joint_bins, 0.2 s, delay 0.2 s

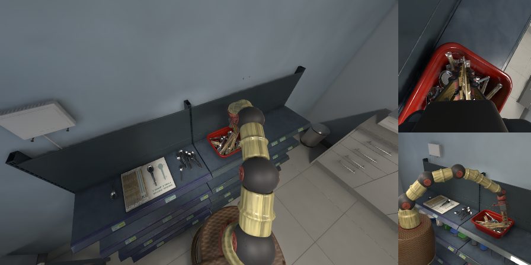R joints 17 47 25 55 -24 50 38, 751 -303 98, 0 -32 -95, -64 -73 25, 5. Torso joints 447. Base. Camera 60 172 957, 65 -13 -75, -20 -98 0

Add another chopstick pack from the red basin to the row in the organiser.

132 125 123 128 145 135 109 1 128 128 128 128
